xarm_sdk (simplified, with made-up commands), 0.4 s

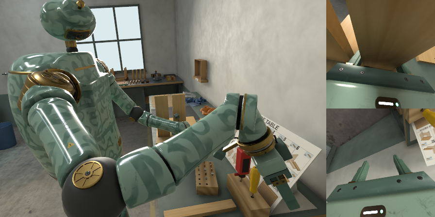R 568 -408 1125, 48 -13 -87, 26 97 0, 70. L 459 321 925, 8 87 -49, 100 -8 1, 76. Base. Camera 293 -710 1443, 6 94 -32, 99 -9 -7
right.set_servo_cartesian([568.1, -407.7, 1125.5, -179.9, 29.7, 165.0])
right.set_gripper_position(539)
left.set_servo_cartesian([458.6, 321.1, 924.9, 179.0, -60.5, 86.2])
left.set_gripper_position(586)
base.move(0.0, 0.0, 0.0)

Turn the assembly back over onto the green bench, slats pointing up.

right.set_servo_cartesian([567.3, -407.0, 1126.3, -179.9, 29.8, 165.0])
left.set_servo_cartesian([457.7, 321.9, 919.6, 181.5, -61.0, 84.0])
left.set_gripper_position(506)
